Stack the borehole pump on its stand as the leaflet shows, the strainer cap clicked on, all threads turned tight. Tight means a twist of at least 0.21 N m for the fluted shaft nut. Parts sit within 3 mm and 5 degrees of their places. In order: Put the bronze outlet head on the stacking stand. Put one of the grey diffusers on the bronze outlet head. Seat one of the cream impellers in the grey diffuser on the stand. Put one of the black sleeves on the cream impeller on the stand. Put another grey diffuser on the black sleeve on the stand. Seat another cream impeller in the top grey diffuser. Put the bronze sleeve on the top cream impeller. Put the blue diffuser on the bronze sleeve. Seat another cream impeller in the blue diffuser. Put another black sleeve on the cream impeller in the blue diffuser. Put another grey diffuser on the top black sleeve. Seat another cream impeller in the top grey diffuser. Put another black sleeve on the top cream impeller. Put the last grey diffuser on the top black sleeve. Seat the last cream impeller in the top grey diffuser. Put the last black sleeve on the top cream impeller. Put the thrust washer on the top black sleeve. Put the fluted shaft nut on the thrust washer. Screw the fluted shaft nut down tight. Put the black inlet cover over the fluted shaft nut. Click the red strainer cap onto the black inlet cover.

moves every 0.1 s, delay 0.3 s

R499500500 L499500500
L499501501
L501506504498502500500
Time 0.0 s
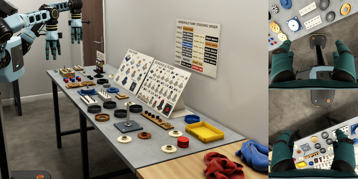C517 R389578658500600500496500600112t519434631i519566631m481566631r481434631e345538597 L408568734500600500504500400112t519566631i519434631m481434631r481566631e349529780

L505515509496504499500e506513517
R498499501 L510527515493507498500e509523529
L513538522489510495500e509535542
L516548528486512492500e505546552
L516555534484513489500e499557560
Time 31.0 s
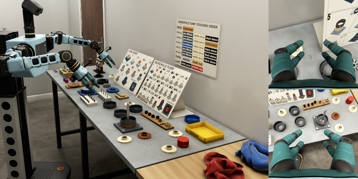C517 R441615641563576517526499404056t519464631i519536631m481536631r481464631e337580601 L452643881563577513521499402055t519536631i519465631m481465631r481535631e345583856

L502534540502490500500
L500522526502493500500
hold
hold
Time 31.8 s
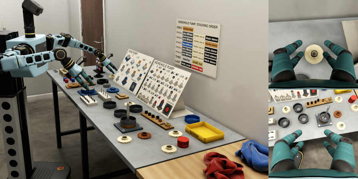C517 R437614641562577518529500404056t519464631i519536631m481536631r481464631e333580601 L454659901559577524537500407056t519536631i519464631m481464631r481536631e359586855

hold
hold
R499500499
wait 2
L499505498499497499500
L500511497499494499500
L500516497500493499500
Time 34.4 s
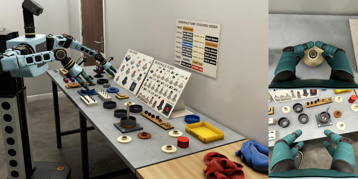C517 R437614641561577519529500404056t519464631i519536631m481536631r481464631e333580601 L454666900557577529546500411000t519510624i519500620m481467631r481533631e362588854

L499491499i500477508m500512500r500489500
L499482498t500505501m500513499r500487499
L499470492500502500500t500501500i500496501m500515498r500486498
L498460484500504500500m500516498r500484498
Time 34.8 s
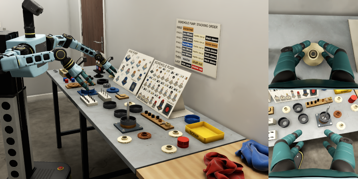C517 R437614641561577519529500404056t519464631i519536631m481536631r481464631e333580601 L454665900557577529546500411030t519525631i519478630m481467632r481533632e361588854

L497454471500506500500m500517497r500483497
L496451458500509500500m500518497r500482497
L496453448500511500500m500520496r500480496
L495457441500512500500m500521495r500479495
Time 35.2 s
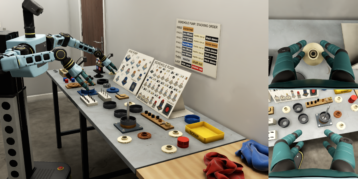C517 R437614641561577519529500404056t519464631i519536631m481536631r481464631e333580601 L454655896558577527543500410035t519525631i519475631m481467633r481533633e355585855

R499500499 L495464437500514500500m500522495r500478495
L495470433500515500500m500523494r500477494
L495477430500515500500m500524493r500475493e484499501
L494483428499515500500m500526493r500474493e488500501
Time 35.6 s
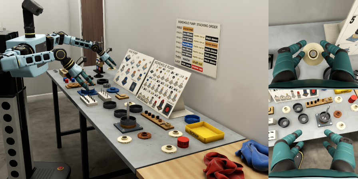C517 R437614641561577519529500404056t519464631i519536631m481536631r481464631e333580601 L453641879561577521532500405035t519525631i519475631m481468633r481533633e345582856

L494487427499516500500m500527492r500473492e492501501
L494489426499516500500m500528491r500472491e497500500
L494491426499516500500m500529491r500471490e501500500
L494492426499516500500m500530490r500469489e505500500
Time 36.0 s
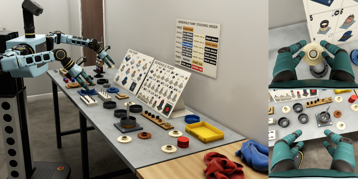C517 R437614641561577519529500404056t519464631i519536631m481536631r481464631e333580601 L451634854564576509514500401035t519525631i519475631m481468632r481533632e341582856

L494492426499516500500m500531489r500468489e510500500
L494492426499516500500m500532488r500467488e515500500
L495492426500517500500m500534488r500466488e520500500
L496492426500517500500m500535487r500465487e525501499
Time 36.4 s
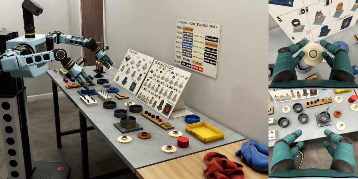C517 R437614641561577519529500404056t519464631i519536631m481536631r481464631e333580601 L450632834565576500500500400035t519525631i519475631m481467632r481533632e341582856

L498492426499517500500m500536486r500464486
L499492427499516500500m500537486r500463486
L500492427499516500500m500538485r500462485
L501492428500516500500m500539484r500461484
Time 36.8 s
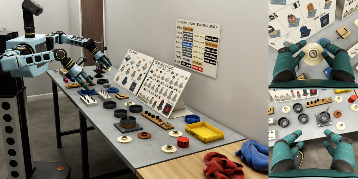C517 R437614641561577519529500404056t519464631i519536631m481536631r481464631e333580601 L449629810564576489482501402035t519525631i519475631m481467632r481532632e349582856

L500492427500516500500m500540484e549498488
L499492428500515500500m500541483r500460483e551498484
L497492428499515500500r500459483e550497480
L493492428499515500500m500542483r500458483e549497477
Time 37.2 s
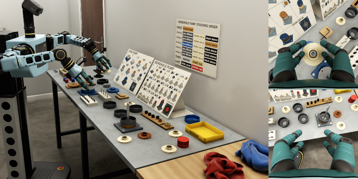C517 R437614641561577518529500404056t519464631i519536631m481536631r481464631e333580601 L449627787561576478465501406035t519525631i519475631m481467632r481533632e363582854

L490491429499515500500m500543482e546497474
L487491429500516500500m500544482r500457482e545495472
L484492430500516500500r500456481
L483492433500515500500m500545481
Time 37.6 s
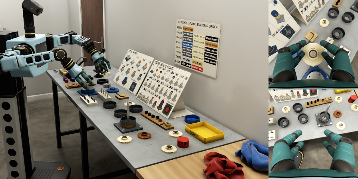C517 R437614641561577518529500404056t519464631i519536631m481536631r481464631e333579601 L448625763556576468450500413035t519525631i519475631m481467632r481533632e378581847

L485493441499513500500
L489494452499511500500
L493496468
hold
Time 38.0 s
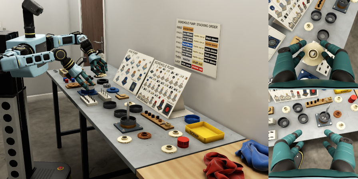C517 R437614641561577519529500404056t519464631i519536631m481536631r481464631e333580601 L443622740549577459436500423035t519525631i519475631m481467632r481532632e392580836

hold
hold
hold
hold
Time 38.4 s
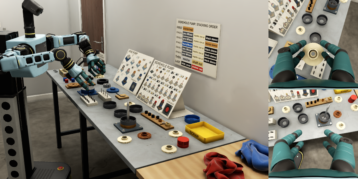C517 R437614641561577519529500404056t519464631i519536631m481536631r481464631e333580601 L442622733547577457433500426035t519525631i519475631m481467632r481532632e396580831

hold
hold
L499499502
hold
L500500502
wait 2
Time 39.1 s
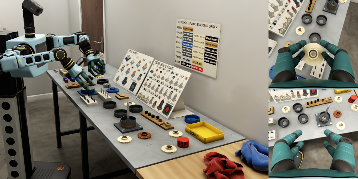C517 R437614641561577519529500404056t519464631i519536631m481536631r481464631e333580601 L442621734547577456432500426035t519525631i519475631m481467632r481532632e396580832

L499499501
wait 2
B501498500
B504493500
L499500500 B509485500
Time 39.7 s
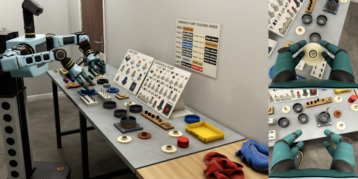C517 R437614641561577519529500404056t519464631i519536631m481536631r481464631e333580601 L442622734547577456432500426035t519525631i519475631m481467632r481532632e396580832

B514477500
B518470500
B522463500
B525457500
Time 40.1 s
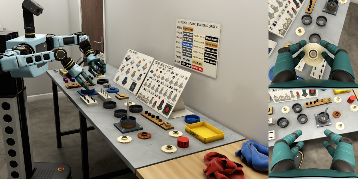C517 R439613637562577518529500404056t519464631i519536631m481536631r481464631e337580595 L444621730548576456432500426035t519525631i519475631m481467632r481532632e399580826

B528452500
B530448500
B533445501
B534442501
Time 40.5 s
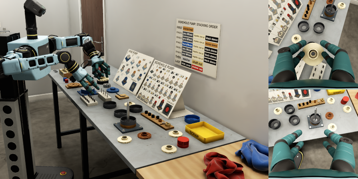C517 R449614619561577518529500404056t519464631i519536631m481536631r481464631e346580576 L454622712547576456432500426035t519525631i519475631m481467632r481532632e409580807

B535441500
B535441500
B534442500
B533444500
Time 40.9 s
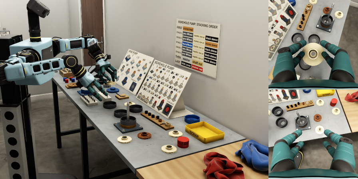C517 R464614590561577519529500404056t519464631i519536631m481536631r481464631e360580550 L469622683547577457433500426035t519525631i519475631m481467632r481532632e423580781

B531447500
B529450501
B526455501
B523461500
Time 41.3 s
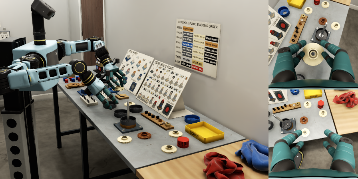C517 R476614567561577519529500404056t519464631i519536631m481536631r481464631e373580525 L481622660547577457433500426035t519525631i519475631m481467632r481532632e436580755

B519468500
B515475500
B511482500
B506490500
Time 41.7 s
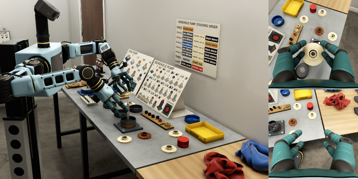C517 R486614547561577519529501404056t519464631i519536631m481536631r481464631e382580506 L491622640547577457433500426035t519525631i519475631m481467632r481532632e445580737

hold
hold
B500500500
hold
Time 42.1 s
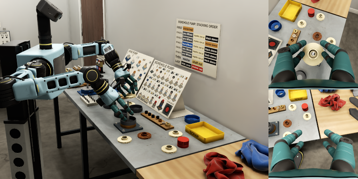C517 R490614541561577519529500404056t519464631i519536631m481536631r481464631e385580501 L494622633547577457433500426035t519525631i519475631m481467632r481532632e448580732

L499503497
L495508495
L492509495
L493507497
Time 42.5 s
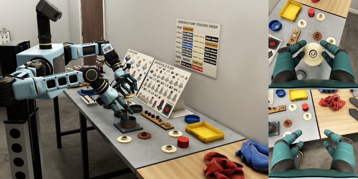C517 R489614541561577519529500404056t519464631i519536631m481536631r481464631e385580501 L494622634548576457433500426035t519525631i519475631m481467632r481532632e448580732

hold
hold
hold
hold
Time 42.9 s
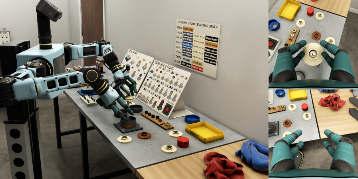C517 R489614541561577519529500404056t519464631i519536631m481536631r481464631e385580501 L493624632548576457433500426035t519525631i519475631m481467632r481532632e449581731

hold
L499505501
L499511501
L499516501
L499517501
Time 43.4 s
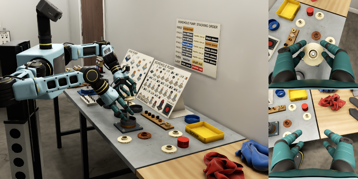C517 R490614541561577519529500404056t519464631i519536631m481536631r481464631e385580501 L493624632548577457433500426035t519525631i519475631m481467632r481532632e449582731

L499518501
L498518501
L499521501
L499526501
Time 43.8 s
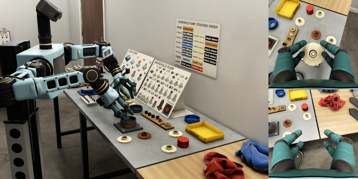C517 R490614541561577519529500404056t519464631i519536631m481536631r481464631e385580501 L493630632548577457433500426035t519525631i519475631m481467632r481532632e449584731

L499536501
L499544501
L499545501
L499540501e500517496
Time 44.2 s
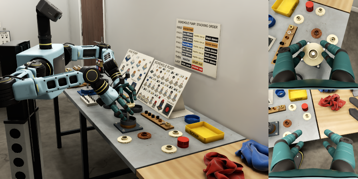C517 R489614541561577519529500404056t519464631i519536631m481536631r481464631e385580501 L493638632548577457433500426035t519525631i519475631m481467632r481533632e449588730

L499531501e500512497
L499522501
L499513501
hold
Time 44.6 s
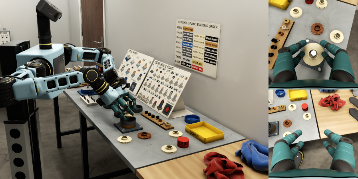C517 R490614541561577519529500404056t519464631i519536631m481536631r481464631e385580501 L493650632548577457433500426035t519525631i519475631m481467632r481533632e449594729

hold
hold
hold
Lm500524494r500476494
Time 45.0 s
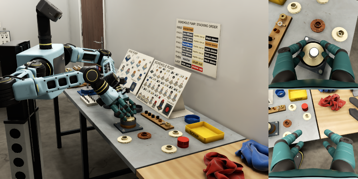C517 R490614541561577519529500404056t519464631i519536631m481536631r481464631e385580501 L493655632548576457433500426035t519525631i519475631m481467632r481533632e449595729

Lm500493500r500506500
Lm500491500r500509500
Lm500488499r500511499
Lm500495499r500506499
Lm500499499r500502499
Lm500501500r500499500
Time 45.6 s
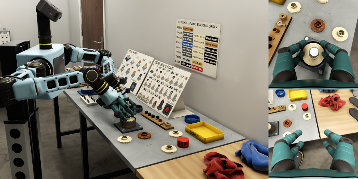C517 R490614541561577519529500404056t519464631i519536631m481536631r481464631e385580501 L493655632548577457433500426035t519525631i519475631m481463632r481537632e449595729

Lm500502500r500498500
Lm500504501r500496501
Lm500502500r500498500
Lm500501500r500499500
Lm500499500r500501500
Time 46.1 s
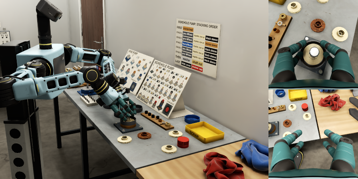C517 R490614541561577519529500404056t519464631i519536631m481536631r481464631e385580501 L493655632548577457433500426035t519525631i519475631m481464631r481536631e449595729

Lm500498500r500502500
hold
L499497501t500497500i500503500m500506499r500494499
L499488501m500512499r500488499
L500475501t500497500i500503500m500512500r500488500
L502459502t500497499i500504499m500503499r500497499
L503447504t500488497i500519494m500515496r500485496
L506439507t500498500i500504499m500505499r500495499
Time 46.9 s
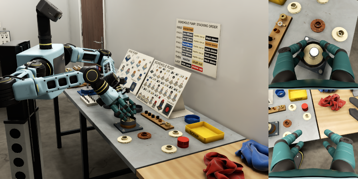C517 R490614541561577519529500404056t519464631i519536631m481536631r481464631e385580501 L493653632548576457433500426030t519523631i519477631m481471631r481530631e449594729

L510436510t500491497i500515495m500519495r500481495
L519442517t500506502i500491503m500498502r500502502e494472510
Re501500500 L529454524r500502502e492477510
L539480531r500501501
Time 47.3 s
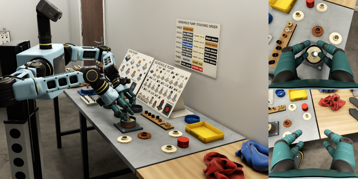C517 R490614541561577519529500404056t519464631i519536631m481536631r481464631e385580501 L494637634548577457433500426013t519516630i519487629m481481629r481521630e448586732

L542506534i500494501
L541527534
L538540532t500501500
L537547531500500499500m500499500
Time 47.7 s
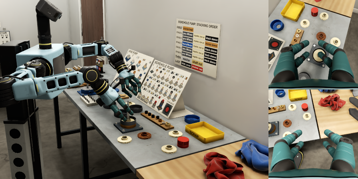C517 R490614541561577519529500404056t519464631i519536631m481536631r481464631e385580501 L503624641547577457433500426025t519521631i519480631m481480631r481522631e445581735

L535551530
L534552529
L532551528
L528545525
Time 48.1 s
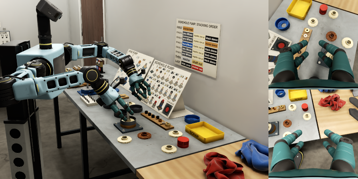C517 R490614541561577519529500404056t519464631i519536631m481536631r481464631e385580501 L516636650547577456432499426028t519522631i519478631m481478631r481522631e444587735

L522537520
L514524514
L507513507
hold
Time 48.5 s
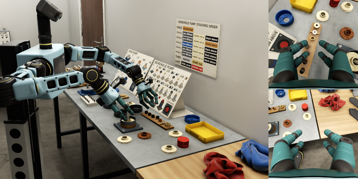C517 R490614541561577519529500404056t519464631i519536631m481536631r481464631e385580501 L527653659547577456432499427028t519522631i519478631m481478631r481522631e446592733

hold
hold
hold
hold
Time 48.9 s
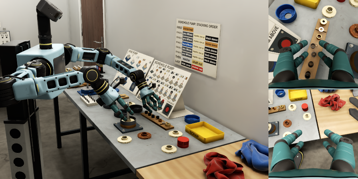C517 R490614541561577519529500404056t519464631i519536631m481536631r481464631e385580501 L529656661547576456432500426028t519522631i519478631m481478631r481522631e446594732

hold
L499499500500501500500
hold
L499499500
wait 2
L498508500
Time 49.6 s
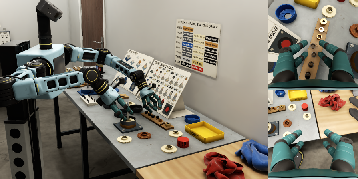C517 R490614541561577519529500404056t519464631i519536631m481536631r481464631e385580501 L529656661547577456432500427028t519522631i519478631m481478631r481522631e446594732

L497517499
L497521499e503505495
L498518500
L498511500
hold
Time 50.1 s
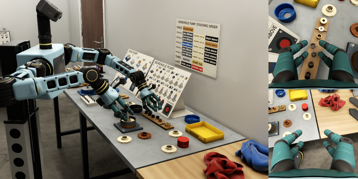C517 R490614541561577519529500404056t519464631i519536631m481536631r481464631e385580501 L529659661547577456432500427028t519522631i519478631m481478631r481522631e446595731

hold
hold
L499500501
hold
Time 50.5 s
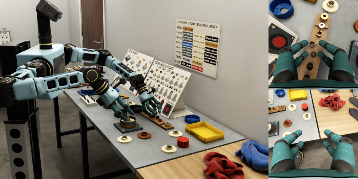C517 R490614541561577519529500404056t519464631i519536631m481536631r481464631e385580501 L529663660547576456432500427028t519522631i519478631m481478631r481522631e447595731

Lm500508500r500492500
Lm500512498r500487498
Lm500513497r500487497
Lm500513496r500486496
Lm500514495r500485494
Lm500514495r500485494
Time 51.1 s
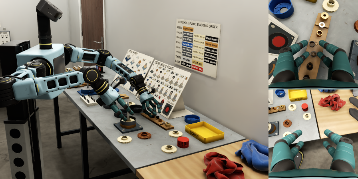C517 R490614541561577519529500404056t519464631i519536631m481536631r481464631e385580501 L529663661547577456432500427028t519522631i519478631m481484631r481516631e447596731

hold
hold
hold
hold
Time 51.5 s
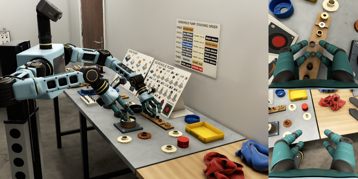C517 R490614541561577519529500404056t519464631i519536631m481536631r481464631e385580501 L529663661547577456432500427028t519522631i519478631m481485631r481515631e447596731

L499492500
L498483500
L494471496500501500500
L486462490500502500500
L476456481500505500500
L466454474500507500500
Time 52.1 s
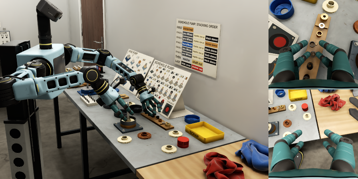C517 R490614541561577519529500404056t519464631i519536631m481536631r481464631e385580501 L529661661547576456432500427028t519522631i519478631m481485631r481515631e446594732

L460454469500509500500
L456455467500509500500
L454455465500509500500
L454456465500510500500
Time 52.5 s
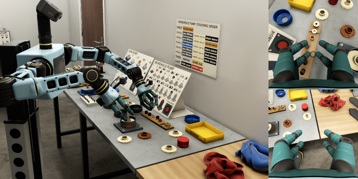C517 R490614541561577519529500404056t519464631i519536631m481536631r481464631e385580501 L521647655545576454428500430028t519522631i519478631m481485631r481515631e444589735

L453458465500510500500
L453462465500510501500e506484496
L457473467500509501500e507488494
L463485472500508501500e508493492
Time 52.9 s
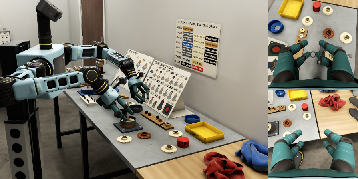C517 R490614541561577519529500404056t519464631i519536631m481536631r481464631e385580501 L507633644541576450422501438028t519522631i519478631m481485631r481515631e444584736

L474494481e505496495
L485498490
L493499497499502500500
hold
